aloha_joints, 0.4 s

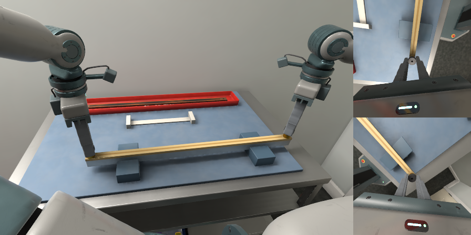R joints 101 43 -85 120 104 -97 -148, 499 -183 99, 0 0 -100, 73 -68 0, 27. L joints -16 129 11 124 118 -63 148, 444 407 98, 0 0 -100, -94 -35 0, 27. Torso joints 568. Base. Camera 35 223 479, 81 -9 -58, -8 -100 3
[-0.286, 2.248, 0.192, 2.173, 2.058, -1.101, 2.581, 0.21, 1.767, 0.742, -1.480, 2.101, 1.808, -1.687, -2.582, 0.21, 0.568, 0.000, 0.000, 0.000]

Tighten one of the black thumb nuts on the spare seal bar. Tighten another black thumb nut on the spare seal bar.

[-0.334, 2.142, 0.322, 2.172, 1.992, -1.224, 1.819, 0.00, 1.816, 0.744, -1.542, 2.100, 1.824, -1.645, -1.771, 0.00, 0.568, 0.000, 0.000, 0.000]
